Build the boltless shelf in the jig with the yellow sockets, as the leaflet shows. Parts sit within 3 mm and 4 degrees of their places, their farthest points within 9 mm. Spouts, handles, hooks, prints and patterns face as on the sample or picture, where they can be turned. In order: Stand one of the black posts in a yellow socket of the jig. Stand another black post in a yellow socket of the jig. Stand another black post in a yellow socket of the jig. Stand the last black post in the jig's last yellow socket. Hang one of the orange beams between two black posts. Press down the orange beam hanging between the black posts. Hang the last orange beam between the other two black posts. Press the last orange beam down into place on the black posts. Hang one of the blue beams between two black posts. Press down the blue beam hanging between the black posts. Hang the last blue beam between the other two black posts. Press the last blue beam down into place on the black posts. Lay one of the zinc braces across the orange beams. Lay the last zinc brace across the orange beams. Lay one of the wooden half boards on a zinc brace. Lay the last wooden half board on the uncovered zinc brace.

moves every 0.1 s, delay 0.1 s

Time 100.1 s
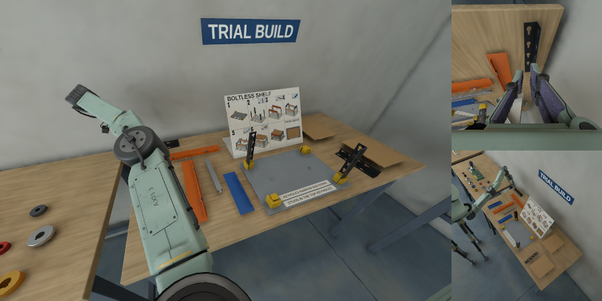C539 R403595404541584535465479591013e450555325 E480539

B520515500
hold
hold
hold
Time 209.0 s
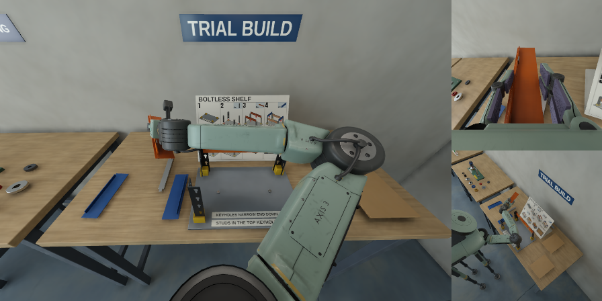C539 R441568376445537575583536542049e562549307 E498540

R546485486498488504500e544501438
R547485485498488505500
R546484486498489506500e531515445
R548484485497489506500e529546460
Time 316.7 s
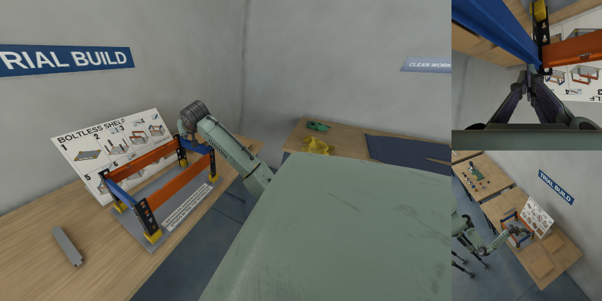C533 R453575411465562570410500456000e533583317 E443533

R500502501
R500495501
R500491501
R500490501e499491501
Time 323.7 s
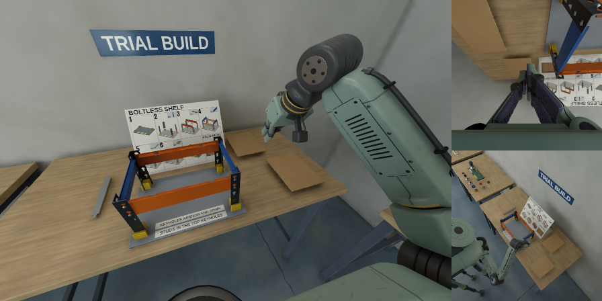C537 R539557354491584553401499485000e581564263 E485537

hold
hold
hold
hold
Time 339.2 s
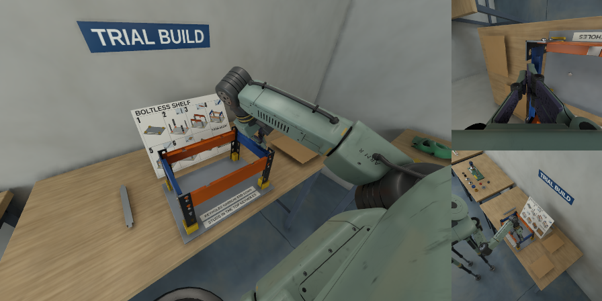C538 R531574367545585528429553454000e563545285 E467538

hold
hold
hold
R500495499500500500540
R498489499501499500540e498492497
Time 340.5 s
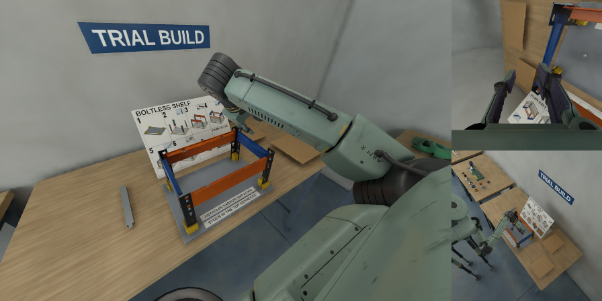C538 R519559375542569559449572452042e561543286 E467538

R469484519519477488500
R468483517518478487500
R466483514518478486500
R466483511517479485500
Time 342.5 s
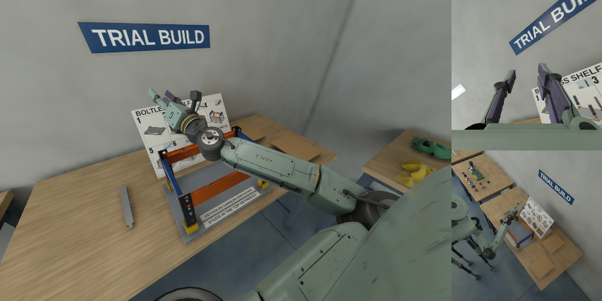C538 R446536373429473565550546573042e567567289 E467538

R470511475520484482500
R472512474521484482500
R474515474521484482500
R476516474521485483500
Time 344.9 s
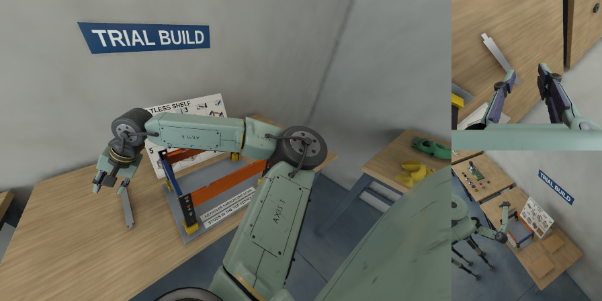C538 R410590329446584501417447480042e532546320 E467538

R498516502523489484500e471501516
R497513503524489485500e469503516
R496513504522490486500e469501514
R496514505520492487500e470501512
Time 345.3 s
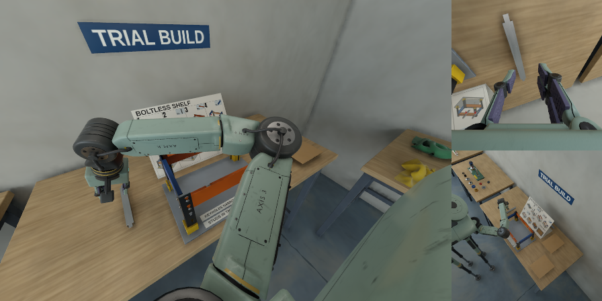C538 R409596330464590523415478453042e520547326 E467538

R497517504515494490500e476501509
R498518503510496493500e484500505
R499516503505498496500
R499512502
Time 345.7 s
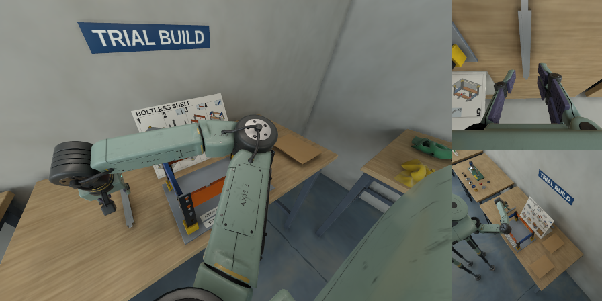C538 R408603332473589537417498444042e513547329 E467538

R499507501
hold
hold
hold
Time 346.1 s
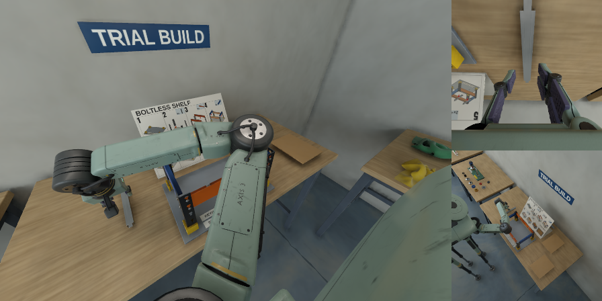C538 R408606332474589538417500444042e512548329 E467538

R500505500
R499511500
R498517501
R498520502501499501500
R498520502
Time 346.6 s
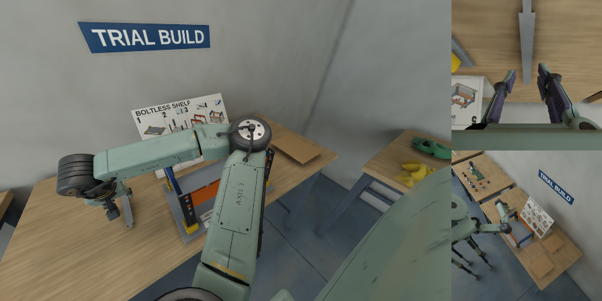C538 R407611333474589539417500444042e511550331 E467538

R499517502500500500500
R499511502
R499507501
R499503500
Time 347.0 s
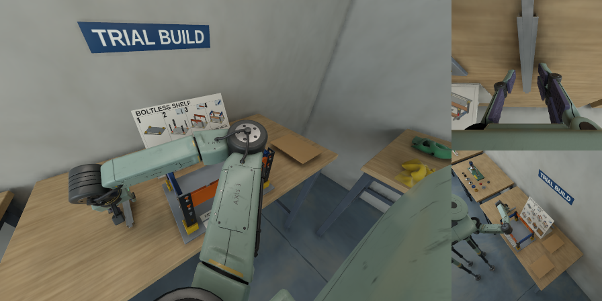C538 R407617333474588539418500443042e510553331 E467538

hold
hold
R500500500500500500460
R500500500500500500460
R500500500500500500460
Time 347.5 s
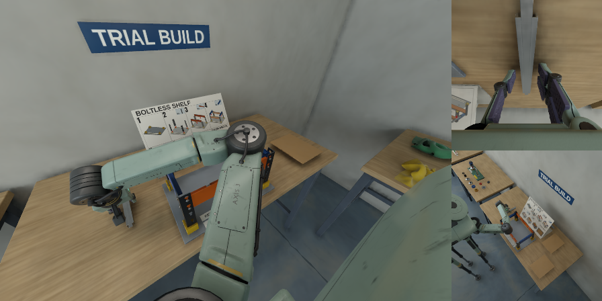C538 R407618333473588539418500443042e510553332 E467538

R500500500500500500462
hold
hold
hold
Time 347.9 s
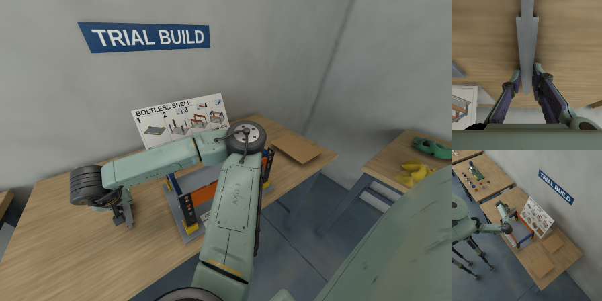C538 R407618333473588539418500443022e510553332 E467538

hold
hold
hold
R500497500
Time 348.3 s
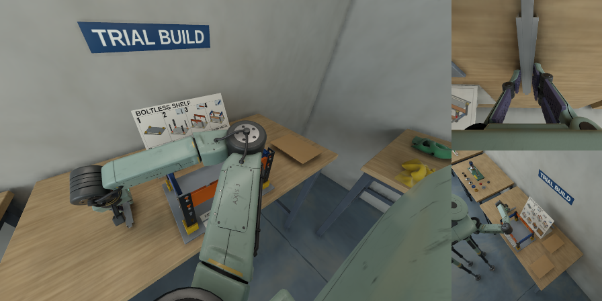C538 R407618333473588539418500443021e510553332 E467538

R500492500
R500484500
R500475500
R501466501
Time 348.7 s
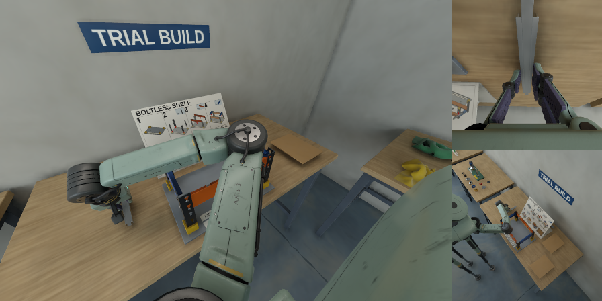C538 R407613333473588539418500443021e511550330 E467538

R502458502e505488495
R505454504e506501499
R511453507e510503498
R520455512
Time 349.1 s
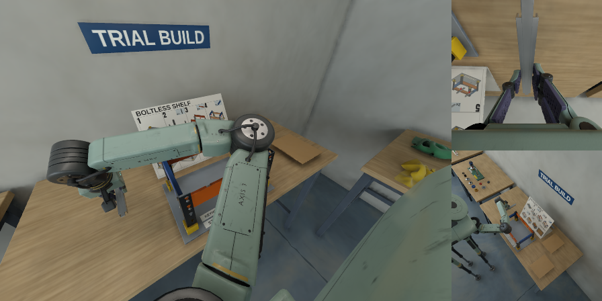C538 R408599334473588539418500443021e512548329 E467538

R527458517
R534460520500501500500
R538463521
R542465520
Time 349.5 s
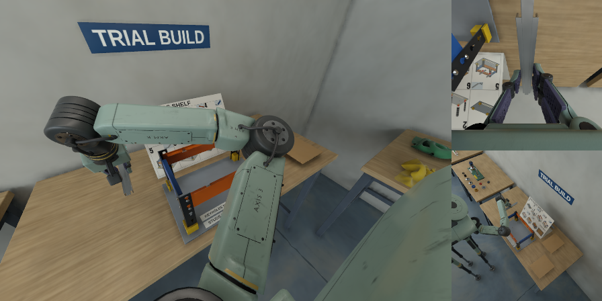C538 R418581340473588539417500444021e522546325 E467538

R543468517501501500500
R546471514
R549475511500501499500e533501477
R551481506500502499500e535503474
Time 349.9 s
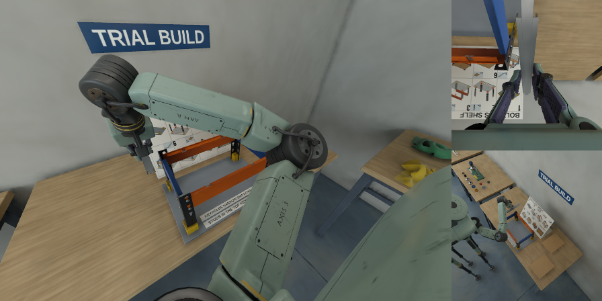C538 R436567347473588539417500444021e536547317 E467538

R553488500e537509472
R554496494
R552502490499501499500
R543510489
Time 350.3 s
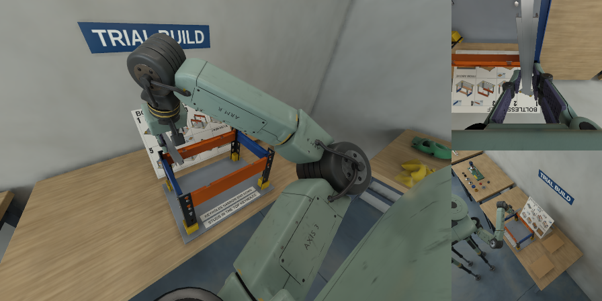C538 R461561347474588540416500446021e555554303 E467538

R533517490498501498500
R520522493497501497500
R510523495496501497500
R503518498496500498500e504502495
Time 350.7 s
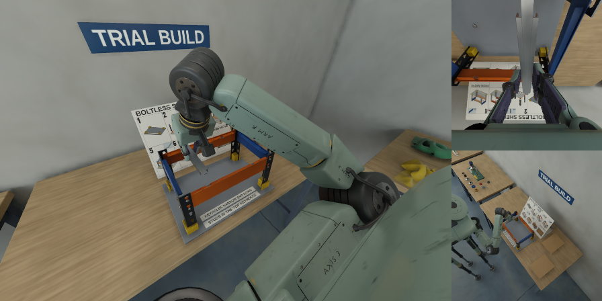C538 R473568343477590538415501447021e561561297 E467538

R501512499497500499500e503498495
R501506499e501496496
R500502500
hold
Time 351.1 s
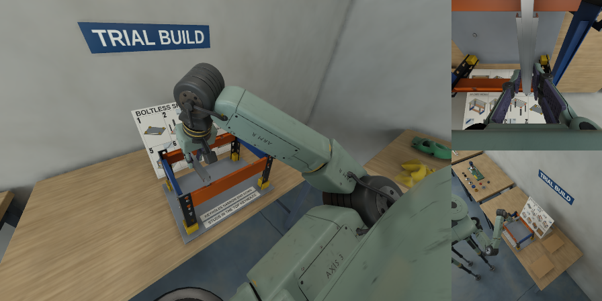C538 R474573342478591534415500447021e562560296 E467538

hold
R501503500
R501506501
R500507503
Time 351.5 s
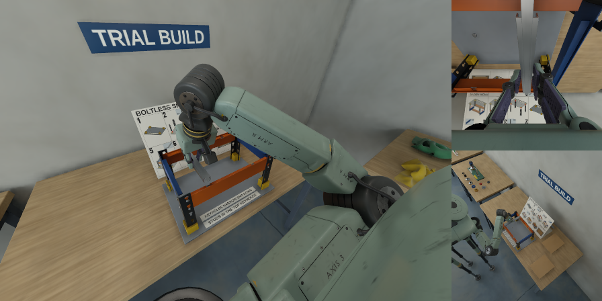C538 R474573343478591534415500447021e562561296 E467538

R498506505
R498506504501499500500
R498506503502499501500
R499507502503500502500
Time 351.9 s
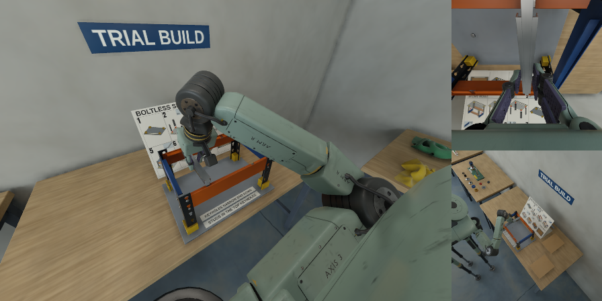C538 R473576344478591535416500446021e562563296 E467538

R499508501504500503500
R498506499
R496504498502500501500
R495503497
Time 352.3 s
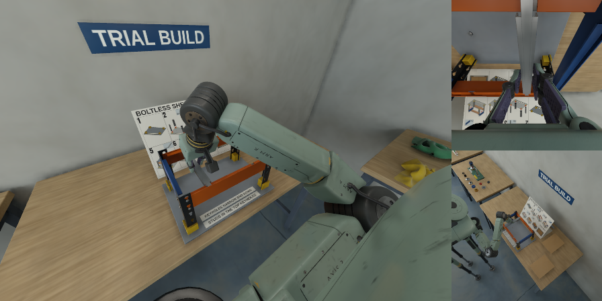C538 R473578344476589539415500447021e564566294 E467538

R496502497
R497501498500499501500
hold
hold
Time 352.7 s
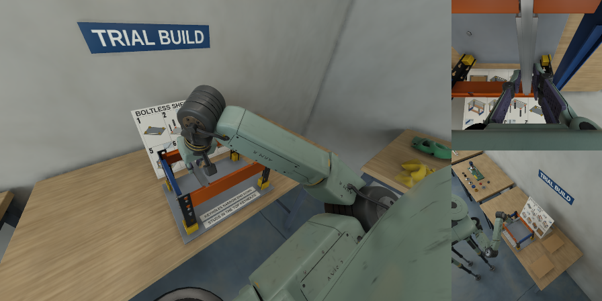C538 R473579343476588540415501447021e564566294 E467538

hold
R500500500
R502500501
hold
hold
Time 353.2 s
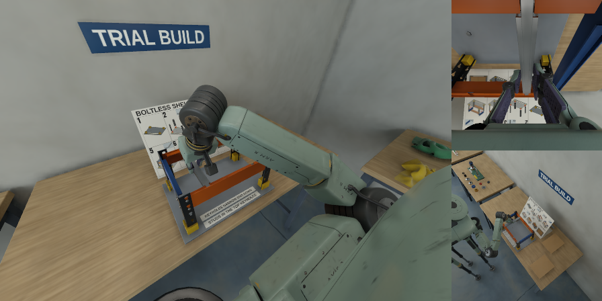C538 R473579343475588540415500447021e564567294 E467538

R501500500
hold
R501500500500500500514
R500500500
R499499500
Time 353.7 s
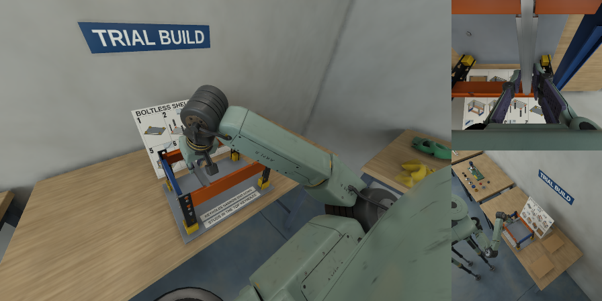C538 R473579343475589539415500447023e564567294 E467538

hold
hold
hold
R500496500500500500506
R500490500
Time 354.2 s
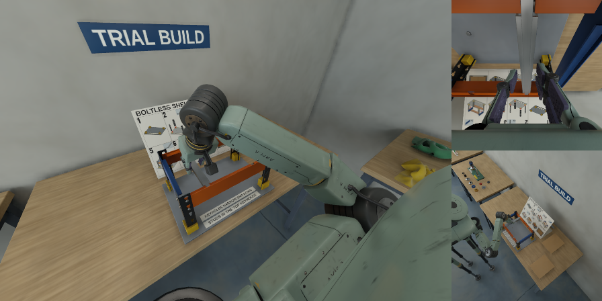C538 R473579343475588539415500447035e564567294 E467538

R500482500
R499478501499500500500
R497476506495502502500
R495478510491504504500
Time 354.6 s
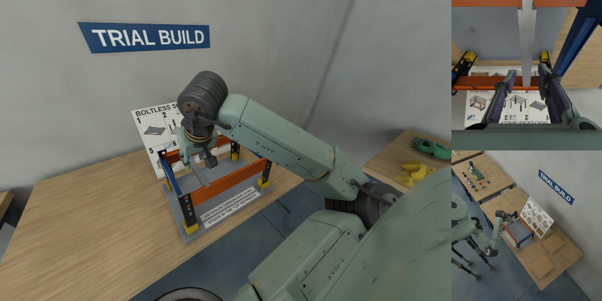C538 R473571343475589538415499447042e562561296 E467538

R492483515485508507500
R490489519481511508500
R487492524477513508500
R486494525477515507500
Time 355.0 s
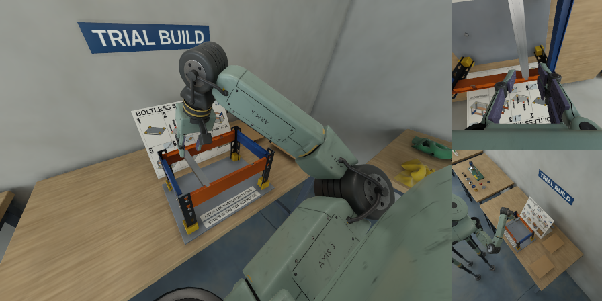C538 R470565349470592524411483457042e557557301 E467538

R486495523478515506500
R488497520481514504500
R491498515486511503500
R494499511491508502500
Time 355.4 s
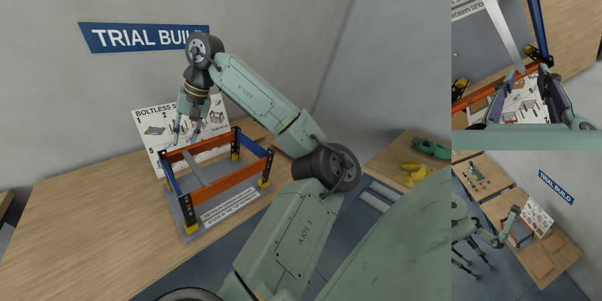C538 R464563359464593499407464487042e545553312 E467538

R497499505495504501500
hold
hold
hold
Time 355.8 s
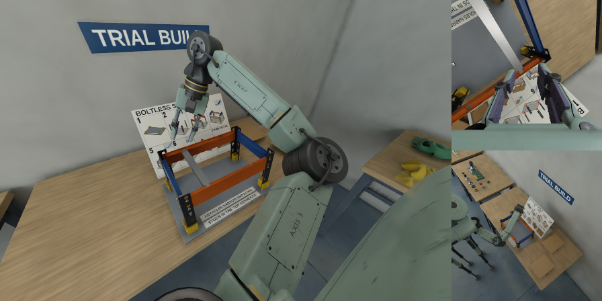C538 R463563361463593494407463494042e544552314 E467538

B500499500
B501496500
B502492500
B503487500
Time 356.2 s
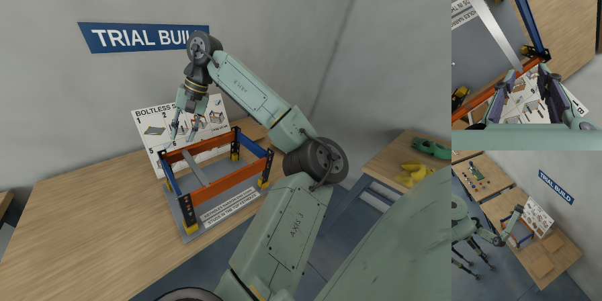C538 R463562361463593495407463494042e544552314 E467538

B504483500
B506479500
B507475500
B508471500
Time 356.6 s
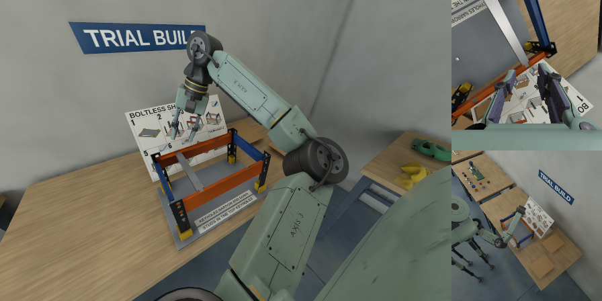C538 R463562361463593495407463494042e544552314 E467538

B508468500
B509465500
B510462500
B510460500
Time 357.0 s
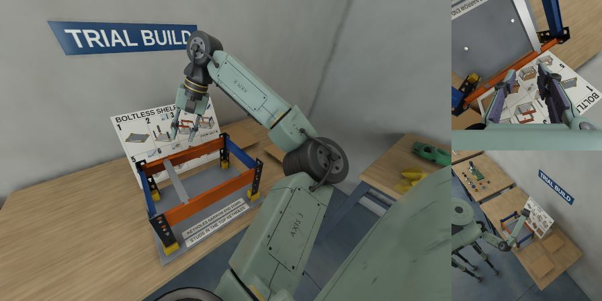C538 R463562361463593495407463494042e544552314 E467538

B511458500
B511456500
B512455500
B512454500
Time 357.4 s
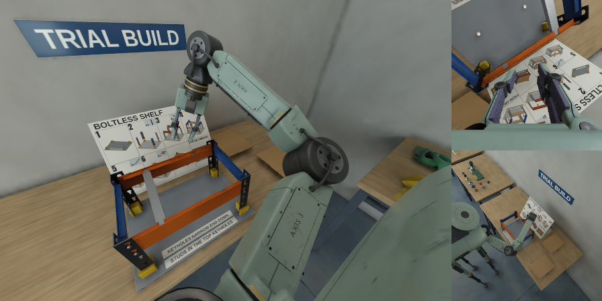C538 R463562361463593495407463494042e544552314 E467538

B512454500
B512454500
B512454499
B512455499
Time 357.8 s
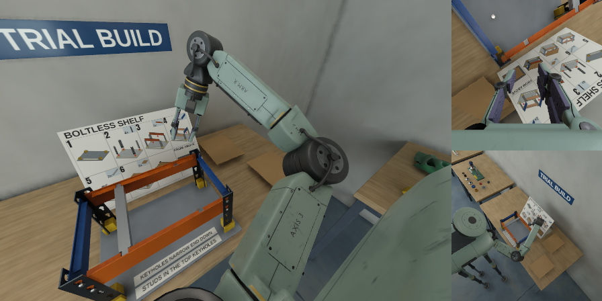C538 R463562361463593495407463494042e544552313 E467538

B511457500
B511458501
B511460500
B510462500
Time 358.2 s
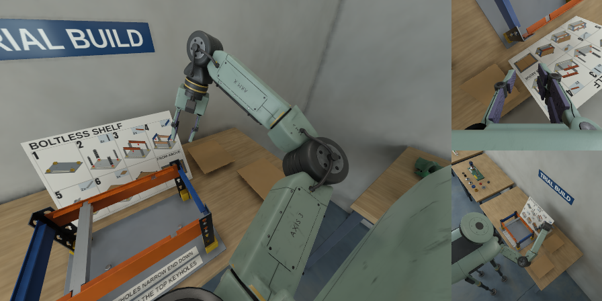C538 R463563361463593495407462494042e544552313 E467538

B509465500
B508468500
B508471500
R500500500 B507475500
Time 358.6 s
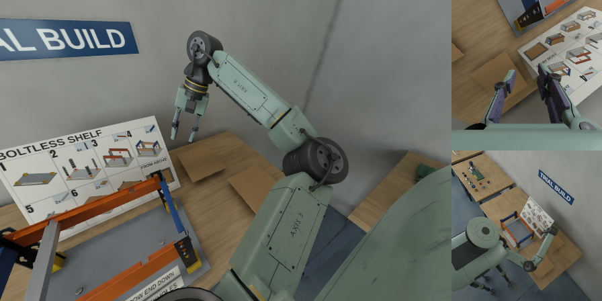C538 R463562361463593495408462494042e544552313 E467538

B506479500
B504484500
B503487500
B502492500
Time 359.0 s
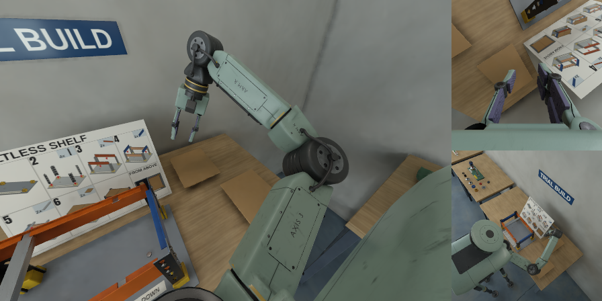C538 R463563361463593495408462494042e544552313 E467538

hold
hold
hold
hold
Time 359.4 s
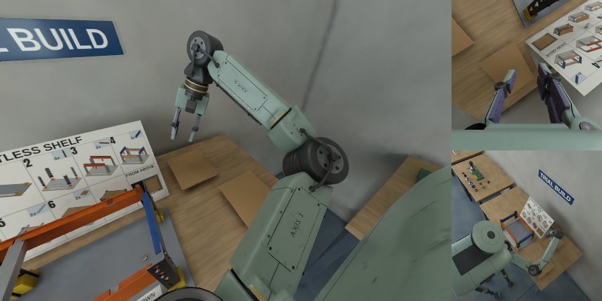C538 R463562361463593495407462494042e544553313 E467538

hold
E505501
E524503
E555507
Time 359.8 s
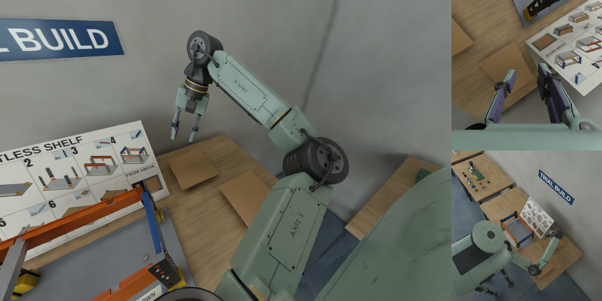C538 R464562362463593495407462495042e545552313 E467538

E589511
E618514
E637516
E642517
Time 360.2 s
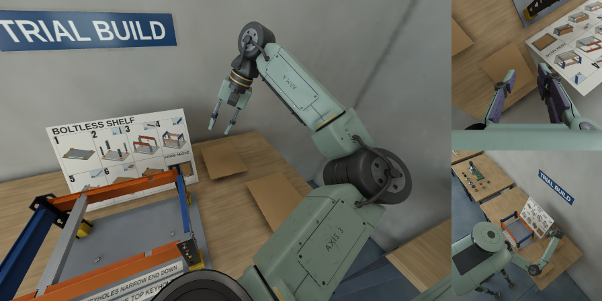C540 R511562365463593509412462528042e570552292 E488541

E631515
E605512
E570508
hold
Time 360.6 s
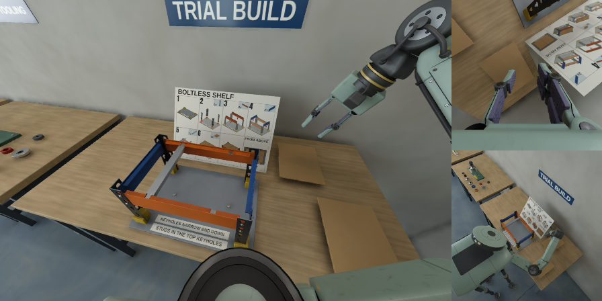C544 R571561344472593525435462566042e588551252 E515544

hold
hold
hold
hold
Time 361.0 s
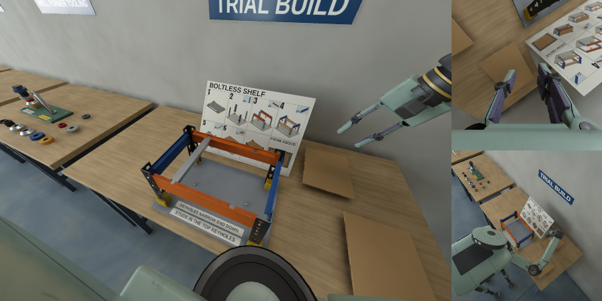C544 R585561334475593528444462574042e590551240 E523545

hold
R502503506499502502500
R505507513498505505500
R510513523496509508500
R513518531494513511500
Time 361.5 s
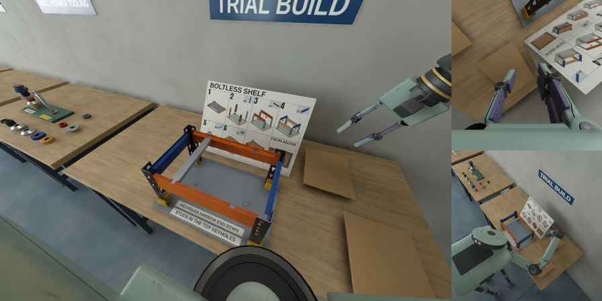C544 R586562336473592528448462576042e590551242 E523545

R514522539491516513500
R513524544490518513500
R510525547489520512500
R505525548489522511500
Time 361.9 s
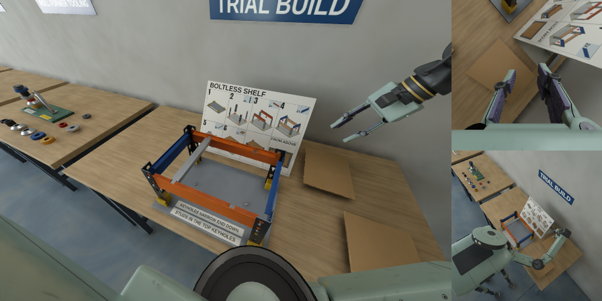C544 R592571353461589524475465590042e590554263 E523545

R499525547488521510500
R493525547488521508500
R486524547488521506500
R481523546488521505500
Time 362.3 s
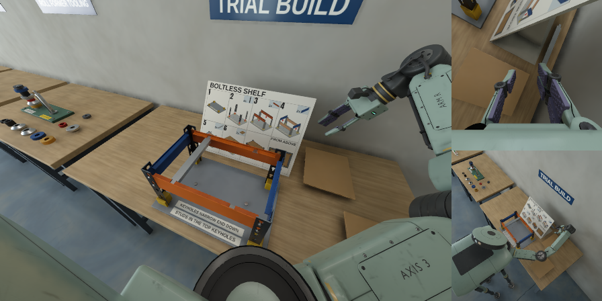C544 R592580370455587521503478598041e588555277 E523545

R477522544489519503500
R476522541491517502500
R477524536493514501500
R479526530495511501500
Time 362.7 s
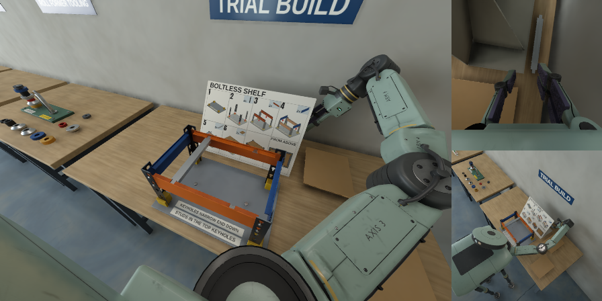C544 R582591390456588519533497594042e580558297 E523545

R485527520497506500500
R491526511499503500500
R495521505
R497514502
